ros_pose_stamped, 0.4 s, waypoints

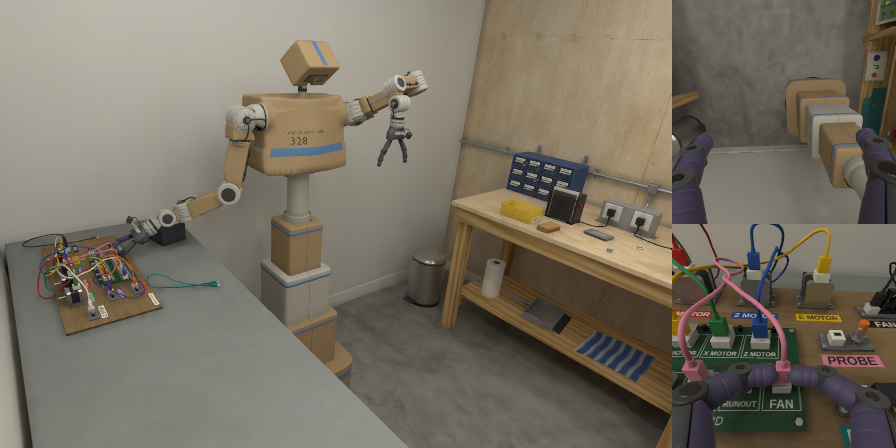R -86 -769 38, -4 -89 -45, -100 3 2, 6, tips 0 -12 129, 0 10 130. L 313 265 378, 0 0 -100, 0 -100 0, 126, tips 0 75 146, 0 -74 147. Base. Camera 1571 -1013 814, -72 57 -38, 60 80 6
right_pose: {position: {x: -0.0856, y: -0.7687, z: 0.0376}, orientation: {x: 0.595, y: -0.609, z: 0.359, w: 0.382}}
right_gripper: {position: 0.0060}
right_thumb: {thumb_x: 0.0000, thumb_y: -0.0123, thumb_z: 0.1293}
right_index: {index_x: 0.0000, index_y: 0.0103, index_z: 0.1295}
left_pose: {position: {x: 0.3131, y: 0.2650, z: 0.3784}, orientation: {x: 1.000, y: 0.001, z: -0.001, w: 0.001}}
left_gripper: {position: 0.1261}
left_thumb: {thumb_x: 0.0000, thumb_y: 0.0746, thumb_z: 0.1460}
left_index: {index_x: 0.0000, index_y: -0.0740, index_z: 0.1466}
base: {forward: 0.0000, left: 0.0000, turn_left: 0.000}

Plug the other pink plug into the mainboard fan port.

right_pose: {position: {x: -0.0856, y: -0.7687, z: 0.0316}, orientation: {x: 0.596, y: -0.611, z: 0.357, w: 0.379}}
right_gripper: {position: 0.0000}
right_thumb: {thumb_x: 0.0000, thumb_y: 0.0028, thumb_z: 0.1212}
right_index: {index_x: 0.0000, index_y: -0.0144, index_z: 0.1104}
left_pose: {position: {x: 0.3131, y: 0.2645, z: 0.3785}, orientation: {x: 1.000, y: 0.001, z: 0.000, w: 0.001}}
base: {forward: -0.0009, left: -0.0001, turn_left: 0.000}
